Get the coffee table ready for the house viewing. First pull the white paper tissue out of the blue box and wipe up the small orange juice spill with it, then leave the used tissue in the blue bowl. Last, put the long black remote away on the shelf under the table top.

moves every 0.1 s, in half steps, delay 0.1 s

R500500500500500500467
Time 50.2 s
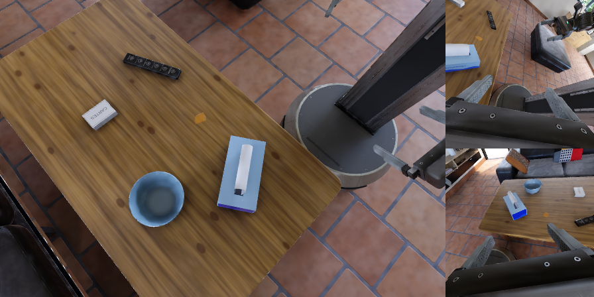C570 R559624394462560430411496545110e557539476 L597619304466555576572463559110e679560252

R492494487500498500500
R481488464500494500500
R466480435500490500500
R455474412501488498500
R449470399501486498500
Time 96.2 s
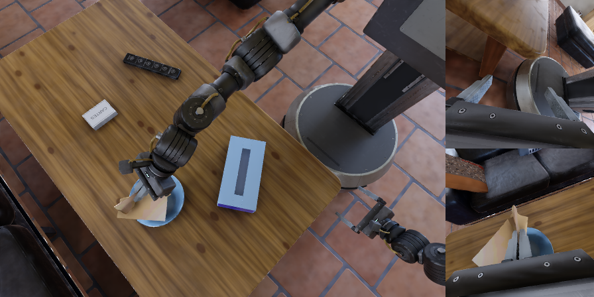C570 R446667274443571459442500582001e525627358 L618725280458560568562465570110e699651246

R500544500e500546500 L500544500e500546500
R500544500e500546500 L500546500e500546500
R500546500e500544500 L500546500e500546500
R500544500e500544500 L500544500e500544500
R500542500e500544500 L500542500e503544499
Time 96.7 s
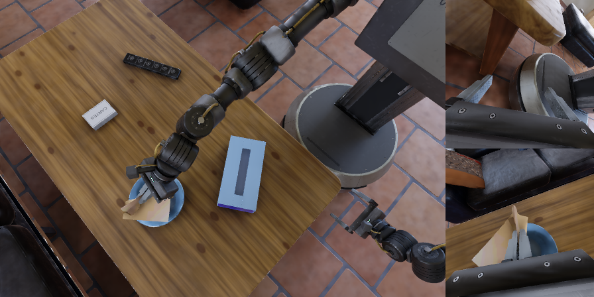C570 R447679274443571459442500582001e525640357 L618737280458560568562465570110e700664246

R500534500e497544501 L500534500e505542498
R500522500e497534501 L500524500e505532498
hold
hold
R502500501
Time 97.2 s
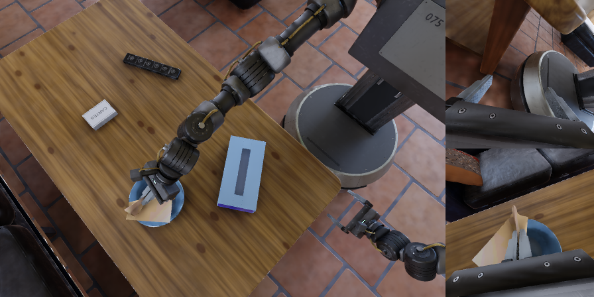C570 R446684274443571459442500582001e525647358 L618742280458560568562465570110e700670246

hold
hold
hold
R499526508502498501500
R498552516502496501500
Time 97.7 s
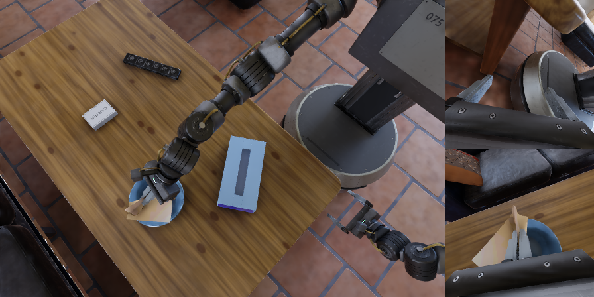C570 R447684274443571459442500582001e525647358 L618742280458560568562465570110e700670246

R498572518500494500500
R497574514
R500566506500498500500
R501554503502500501538
R502530501
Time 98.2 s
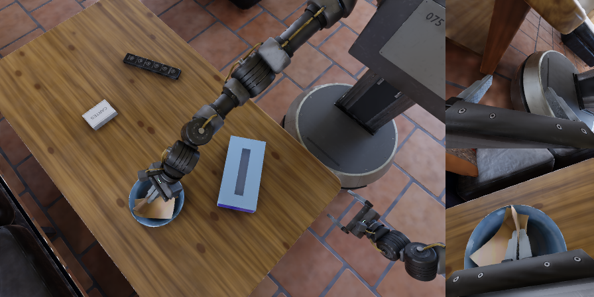C570 R446700277444571458440500580001e526650359 L618742280458560568562465570110e700670246

R499512502
hold
hold
hold
hold
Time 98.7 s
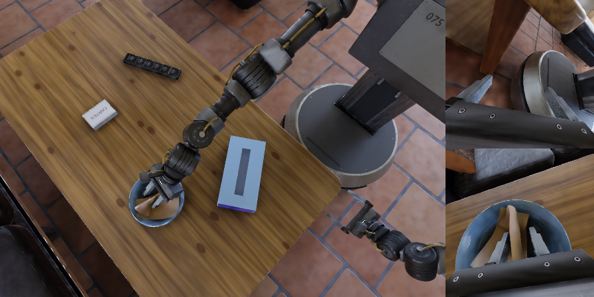C570 R446703277444572459440499580039e526650358 L618742280458560568562465570110e700670246

hold
R505474504
R510446508
R514412514498500499500e493526538
R515402524497502501540e496526535
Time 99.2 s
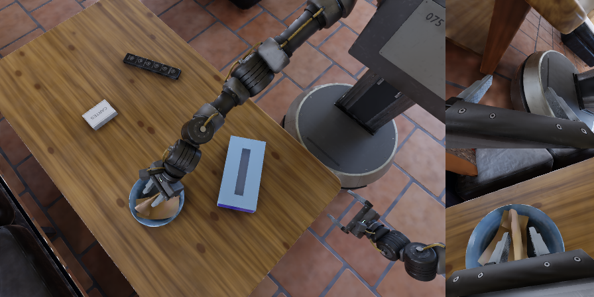C570 R448696278444572459440499580039e526652361 L618742280458560568562465570110e700670246

R497420556496512505540
R479456588492524510540
R470490615492534510539
R475504623495536509500
R481508625498536506500
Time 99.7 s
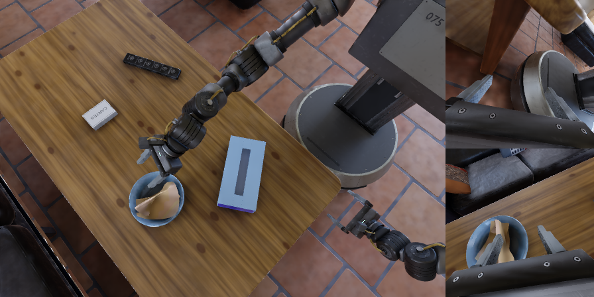C570 R445683300432566468457500590082e524663381 L618742280458560568562465570110e700670246

R485508626499536504500e500532583
R486508629499536502500
R489508628499536502500
R488506629499536502500
R490510630499534502500
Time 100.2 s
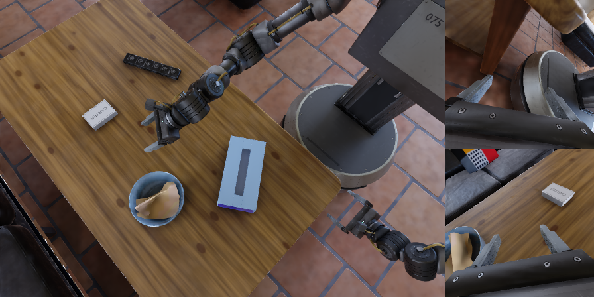C570 R442685328425564487483500599082e524668397 L618742280458560568562465570110e700671246

R492508629499532502500
R493508627501530503500
R494508630501528503500
R498508626501526503500
R499508627501526503500
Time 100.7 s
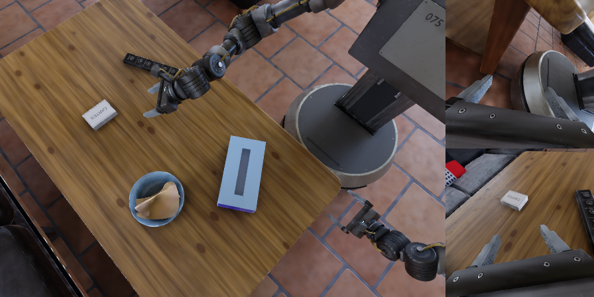C570 R441687363422563508510501599082e526668422 L618742280458560568562465570110e700671246

R499508627501524503500
R500508625501522503500
R503508624500520500500
R505508625502518501500
R505508618501516503500
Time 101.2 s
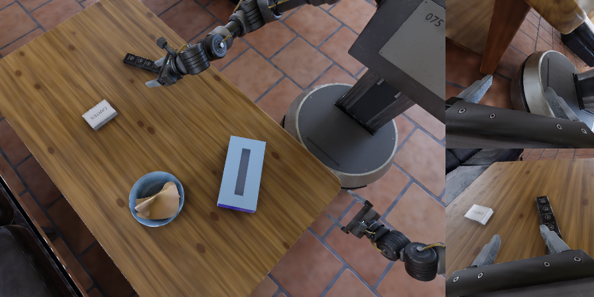C570 R441689391424562521527501596082e530668437 L618742280458560568562465570110e700671246

R504506597501512503500
R504506567500508500500
R502504537
hold
hold
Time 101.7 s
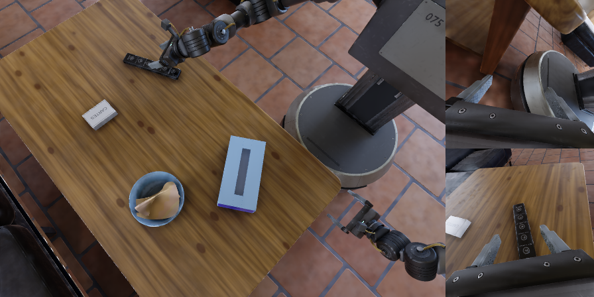C570 R442690409425561526534501594082e538669448 L618742280458560568562465570110e700671246

hold
R485518507e498502493
R469538516501502503500e498504487
R458562521e495506483
R458572521
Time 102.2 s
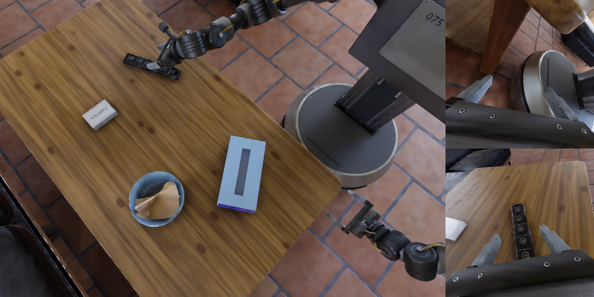C570 R438695411425560527535500594082e538669447 L618742280458560568562465570110e700670246

R469568515
R485554507
R496532501
hold
hold
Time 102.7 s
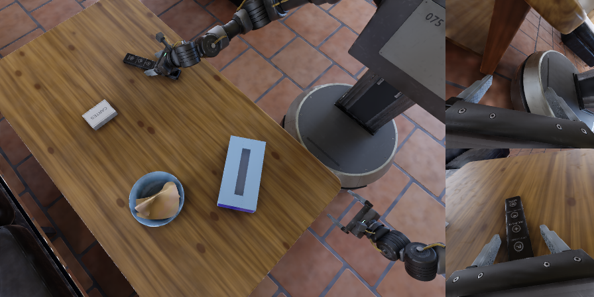C570 R433708413425560528535500594082e537670444 L618742280458560568562465570110e700670246

R503500499502500501460
R502500501502500501460
R500500500500500500460
R500498500500500500460
R500500500500500500460
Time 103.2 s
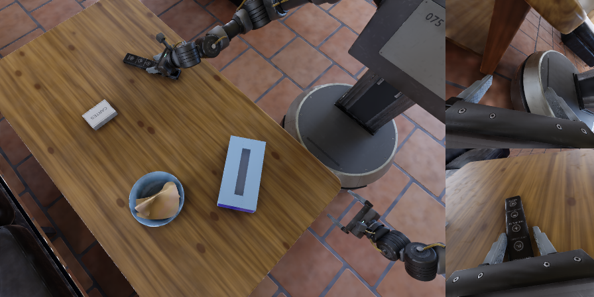C570 R433708413425560528535500594045e537670444 L618742280458560568562465570110e700670246

R500500500500498500490
R500500500500500500490
R500500500500500500490
hold
hold
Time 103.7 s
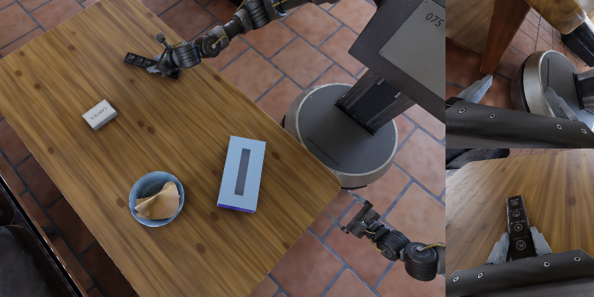C570 R433708413425560528535500594045e537670444 L618742280458560568562465570110e700670246

hold
hold
hold
R502476501
R506452506
